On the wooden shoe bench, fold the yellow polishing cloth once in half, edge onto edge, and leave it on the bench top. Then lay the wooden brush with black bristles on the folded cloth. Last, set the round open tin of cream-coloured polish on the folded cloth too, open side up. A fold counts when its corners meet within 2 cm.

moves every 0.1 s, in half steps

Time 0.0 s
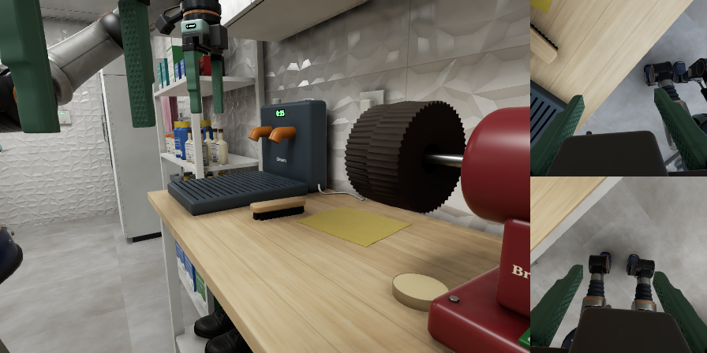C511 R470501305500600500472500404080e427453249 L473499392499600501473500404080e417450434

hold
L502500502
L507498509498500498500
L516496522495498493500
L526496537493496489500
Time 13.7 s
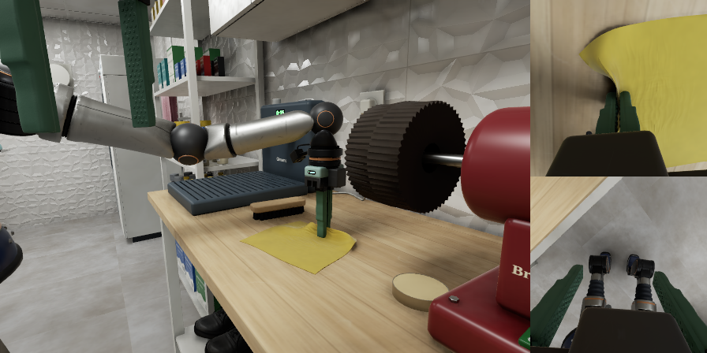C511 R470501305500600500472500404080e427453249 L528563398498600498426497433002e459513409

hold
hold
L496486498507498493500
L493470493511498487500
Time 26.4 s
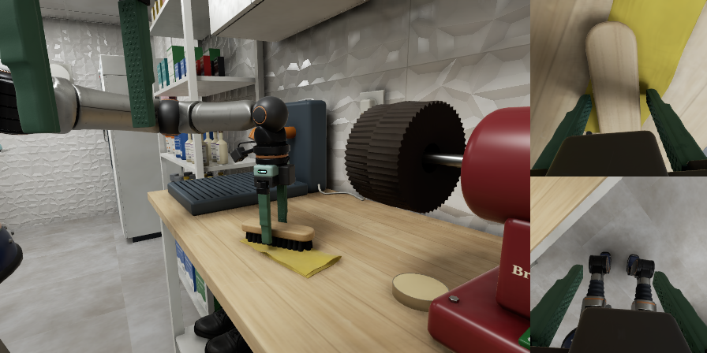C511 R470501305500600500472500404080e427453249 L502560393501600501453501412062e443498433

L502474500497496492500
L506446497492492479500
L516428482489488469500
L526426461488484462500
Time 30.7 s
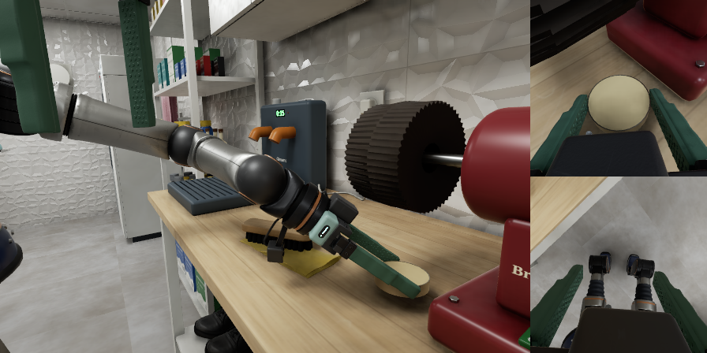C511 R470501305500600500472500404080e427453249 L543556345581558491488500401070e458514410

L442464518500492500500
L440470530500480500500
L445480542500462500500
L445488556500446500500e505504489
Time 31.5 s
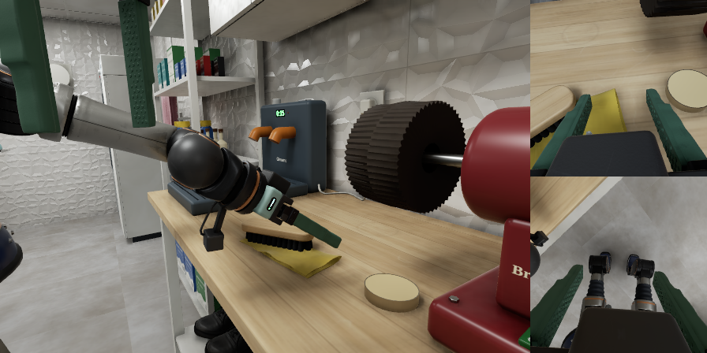C511 R470501305500600500472500404080e427453249 L519548366570558541550500414059e457515411

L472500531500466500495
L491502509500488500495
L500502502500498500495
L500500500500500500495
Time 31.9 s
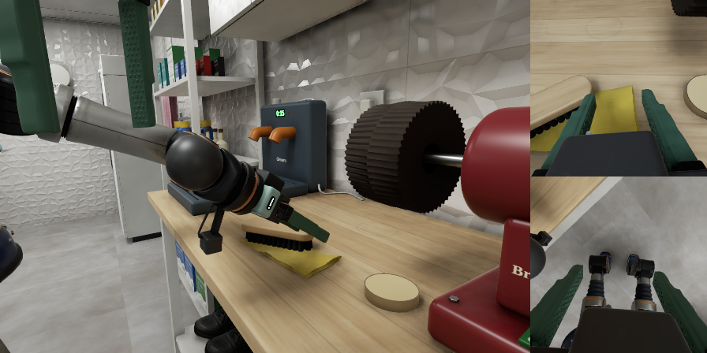C511 R470501305500600500472500404080e427453249 L517548368566558547559500419049e458517408

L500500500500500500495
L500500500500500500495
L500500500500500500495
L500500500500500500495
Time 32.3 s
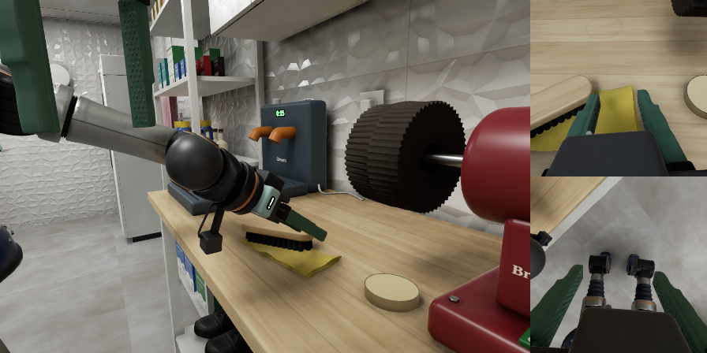C511 R470501305500600500472500404080e427453249 L517548368566558548559500419039e458517408

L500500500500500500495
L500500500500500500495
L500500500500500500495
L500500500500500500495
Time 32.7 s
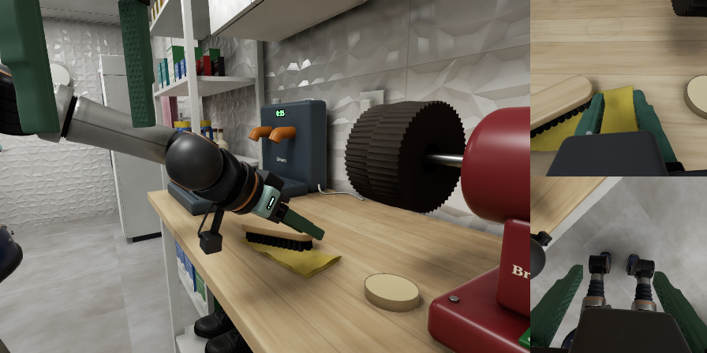C511 R470501305500600500472500404080e427453249 L517548368566558548559500419029e458517408

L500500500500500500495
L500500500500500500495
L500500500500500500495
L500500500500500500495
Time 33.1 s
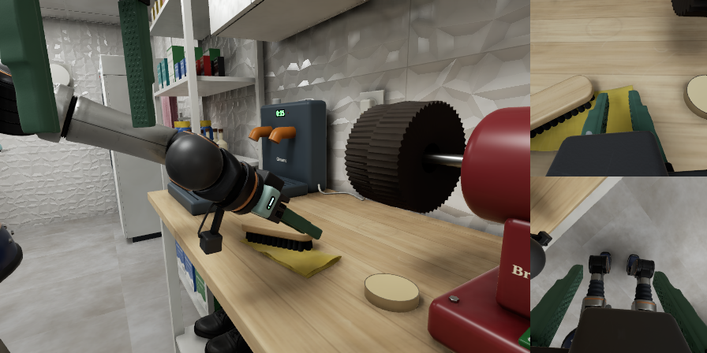C511 R470501305500600500472500404080e427453249 L517548368566558548559500419022e458517408

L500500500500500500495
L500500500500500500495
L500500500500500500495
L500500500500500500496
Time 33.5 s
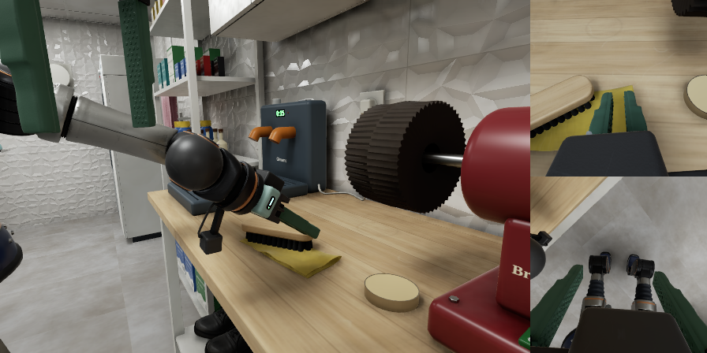C511 R470501305500600500472500404080e427453249 L517548368566558548559500419010e458517408

L500500500500500500497
L500500500500500500497
hold
L505500492500504502540
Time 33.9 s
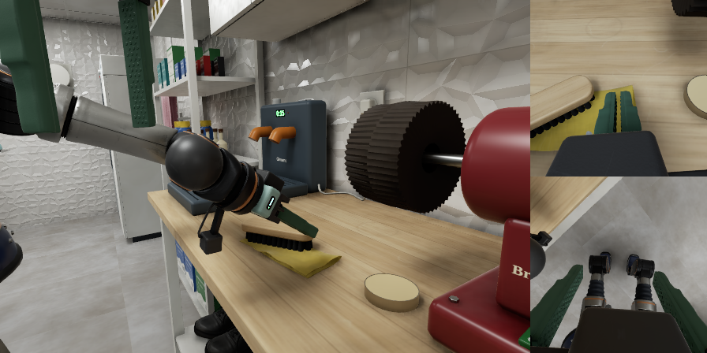C511 R470501305500600500472500404080e427453249 L517548368566558548559500419004e458517408

L515500471497512506540
L526500445495522511540
L535500419492532517540
L542502408492538519540
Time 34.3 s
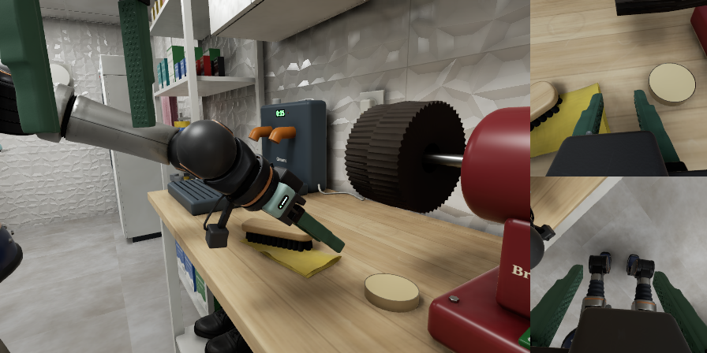C511 R470501305500600500472500404080e427453249 L523548355567567532542501409039e460516404

L546506411492538519540
L544512426492532517536
L539520458495520510500e511492477
L530524485
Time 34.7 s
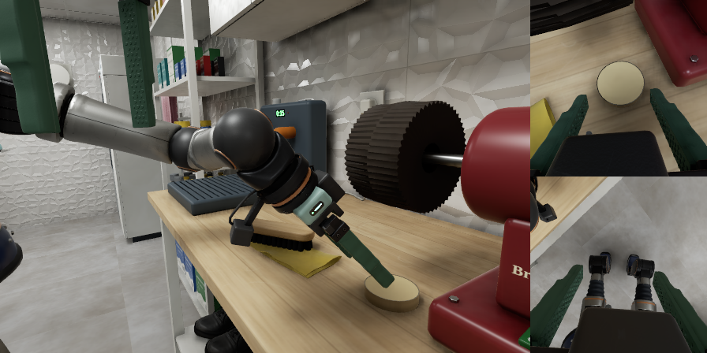C511 R470501305500600500472500404080e427453249 L533552342565574517524501403075e463514397

L516516500
hold
hold
hold
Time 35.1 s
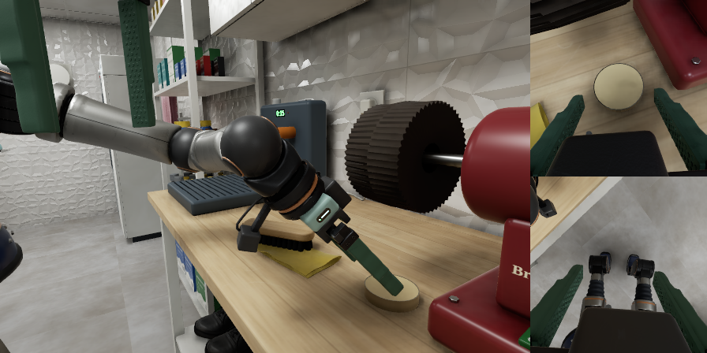C511 R470501305500600500472500404080e427453249 L534553342565574516524500403080e464515397

L512512503
L523526507
L527530507
L525526507
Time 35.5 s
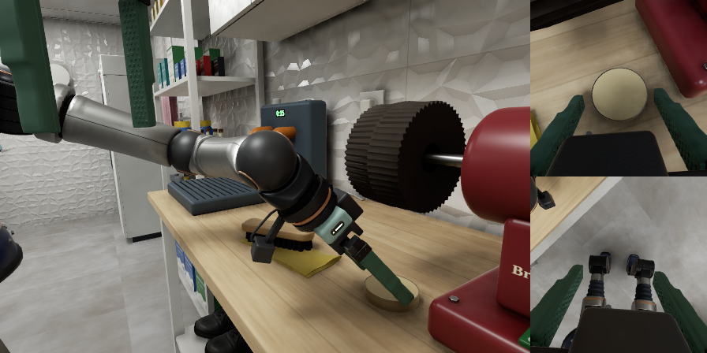C511 R470501305500600500472500404080e427453249 L538557343565574517524500403080e463516396

L522524504
L518520504
L510512503
hold
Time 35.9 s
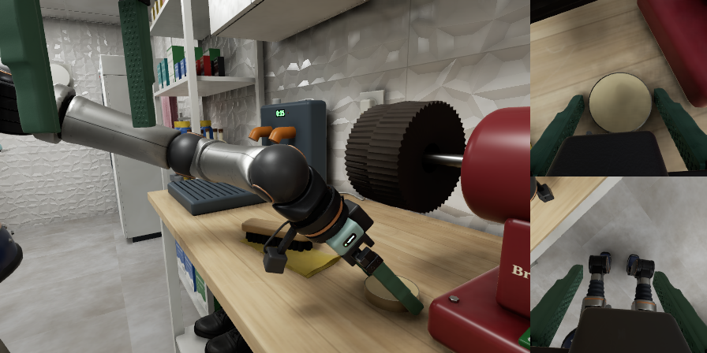C511 R470501305500600500472500404080e427453249 L541562344565574516524500403080e463517394

hold
L500500500500500500495
L500500500
L500500500500500500495
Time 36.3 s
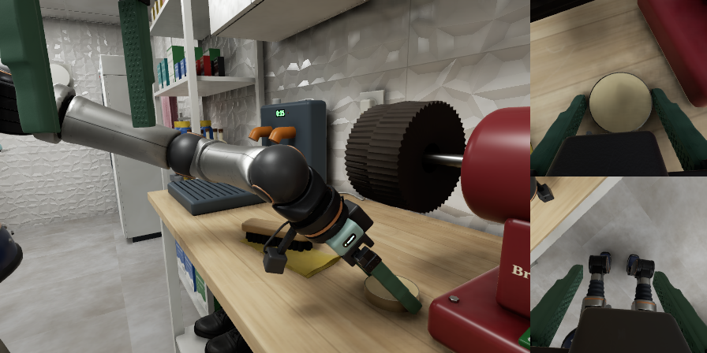C511 R470501305500600500472500404080e427453249 L541562345565574517524500403072e463517394

L500498500500500500495
L500498500500500500495
L500500500500500500495
L500500500500500500495
hold
L500500500500500500495
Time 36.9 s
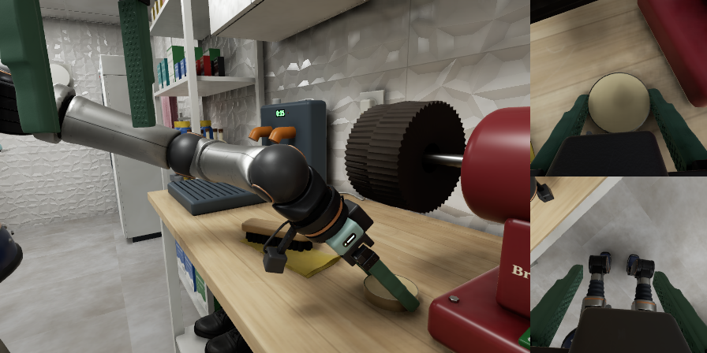C511 R470501305500600500472500404080e427453249 L541561345565574517524500403067e463517394

hold
hold
L490484497
L480466496
L470450501500498500500
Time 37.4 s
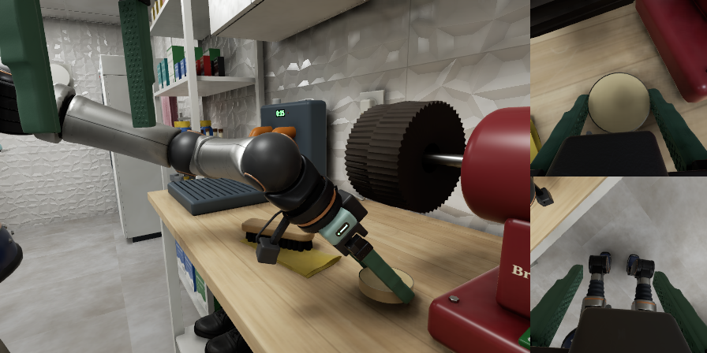C511 R470501305500600500472500404080e427453249 L539558344565574516524500403067e463516395

L459448510500492500500
L450460535500480500500e497486526
L447480563500468502500
L447492577500462502500
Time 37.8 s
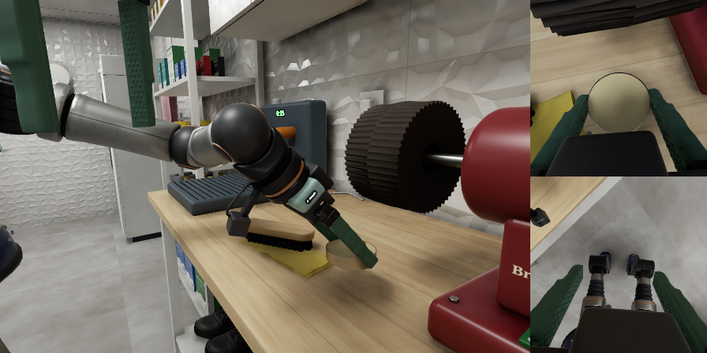C511 R470501305500600500472500404080e427453249 L528549353561574527540500408067e462514401

L445496578500460500500
L447498577500460500500
L450504573502464500500
L464516550502476500500
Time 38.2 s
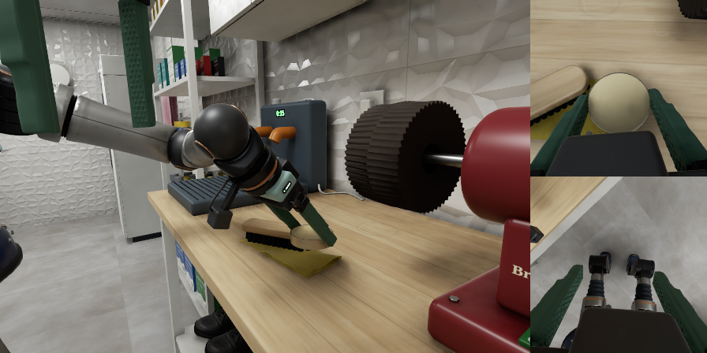C511 R470501305500600500472500404080e427453249 L516550368553574542563500422067e459516408

L481528528500486500500
L495522511
hold
hold
hold
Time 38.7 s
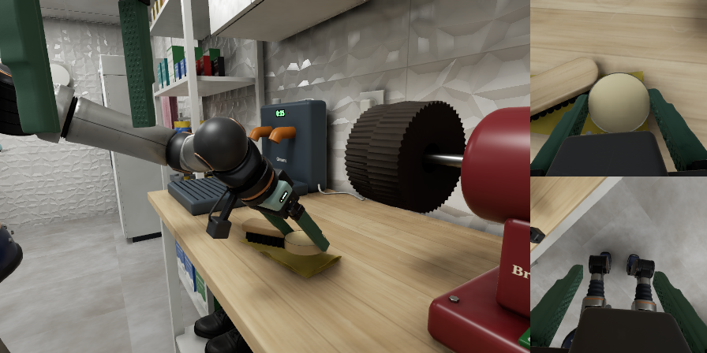C511 R470501305500600500472500404080e427453249 L515553370551574544566500425067e457517409

L500514500e500498500
L500528500
L500528500
L498522500
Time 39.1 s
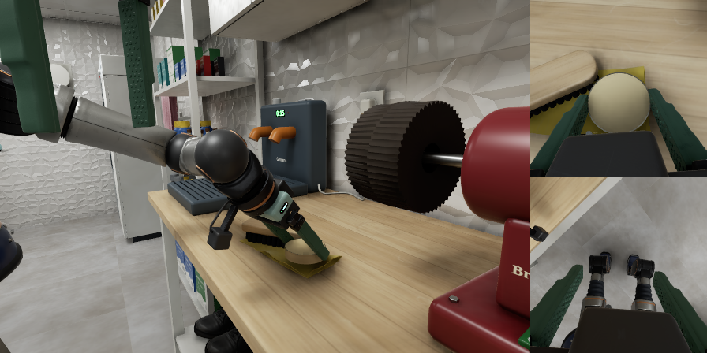C511 R470501305500600500472500404080e427452249 L515558370551574544566500425067e456518410

L500518500
L500516500500500500513
hold
L500502500
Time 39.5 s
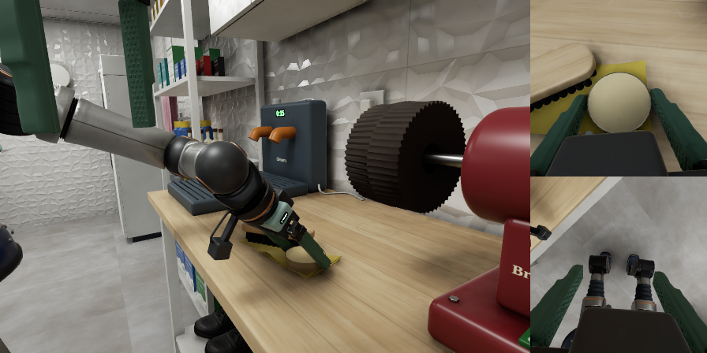C511 R470501305500600500472500404080e427452249 L515561370551574544566500425077e456519409

hold
hold
hold
L496478498
L493456493
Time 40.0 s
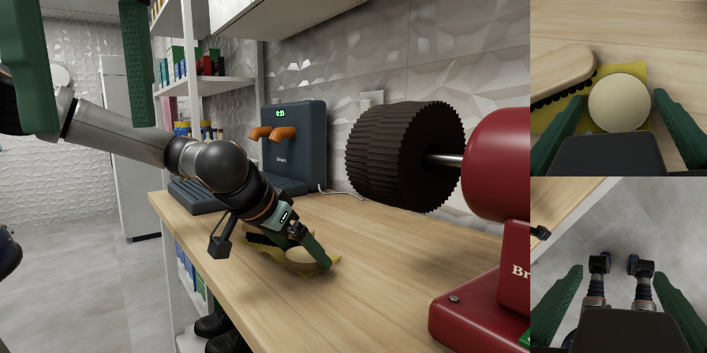C511 R470501305500600500472500404080e427452249 L515560370550574544566500425080e456519409

L489442489498500504500
L483436486493500509500e517470496
L474426479488500515500e524436501
L467420472484500518500e526410505
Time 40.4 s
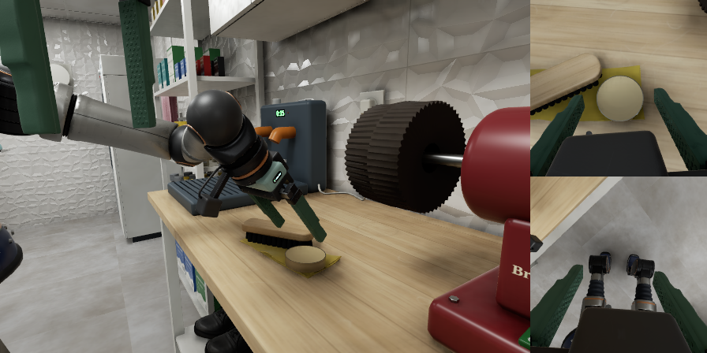C511 R470501305500600500472500404080e427453249 L511545367546579540566500425080e460511409

L471432475486500519500e517422506
L478452483488500515500e510446501
L489476493e504472502
hold
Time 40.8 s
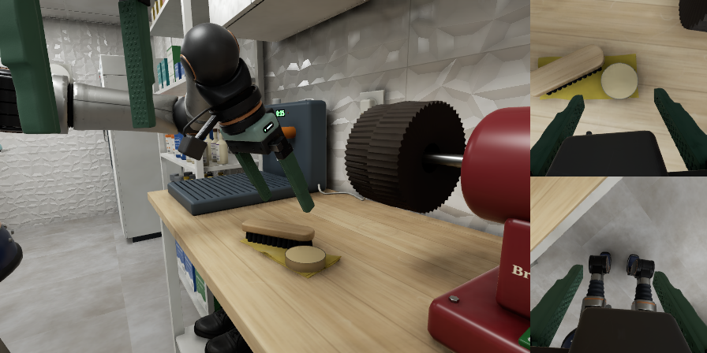C511 R470501305500600500472500404080e427453249 L506534363538586533566500425080e462498410

hold
hold
hold
L500500498
hold
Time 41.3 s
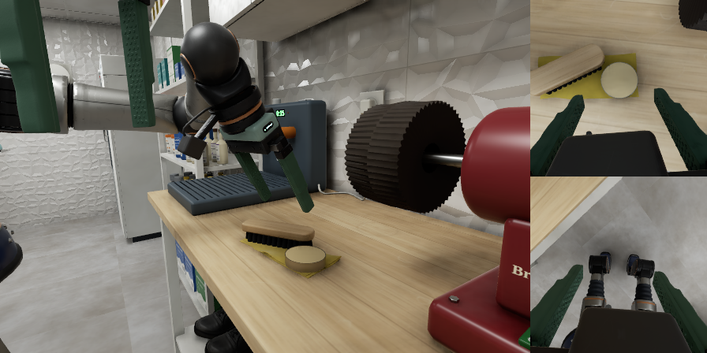C511 R470501305500600500472500404080e427453249 L506534363538586533566500425080e462498410

hold
hold
hold
hold
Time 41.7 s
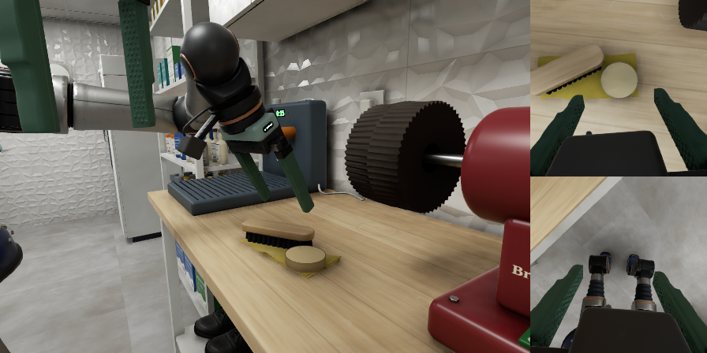C511 R470501305500600500472500404080e427453249 L506534363538586533566500425080e462498410

hold
hold
hold
hold
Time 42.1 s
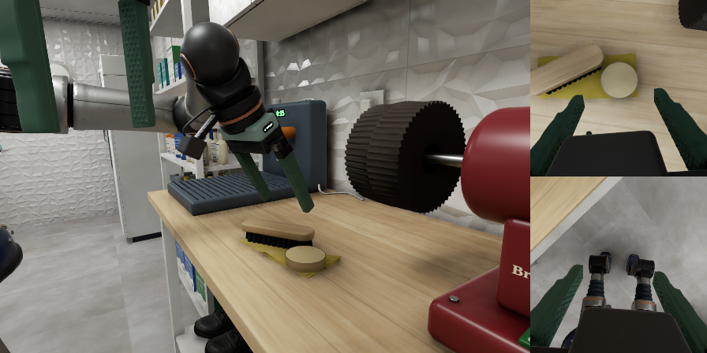C511 R470501305500600500472500404080e427453249 L506534363538586533566500425080e462498410

done
